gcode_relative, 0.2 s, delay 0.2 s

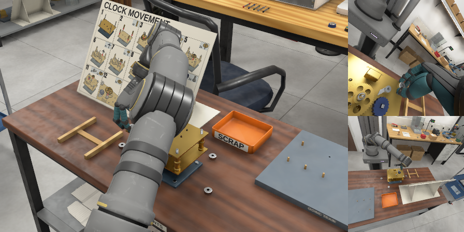R 412 289 119, 1 0 -100, -96 28 -1, 11, tips 14 26 105, 21 49 106, 5 50 104. Base. Camera -143 -296 702, 63 52 -57, 63 -78 -1

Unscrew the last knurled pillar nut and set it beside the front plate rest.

G91 G1 X-0.1 Y-0.9 Z0.0 A0.3 B0.0 C-22.4 S21.5
M100 (thumb) 0.0 -4.6 -0.8
M100 (index) 0.1 5.3 -0.9
M100 (middle) 0.0 4.7 0.0
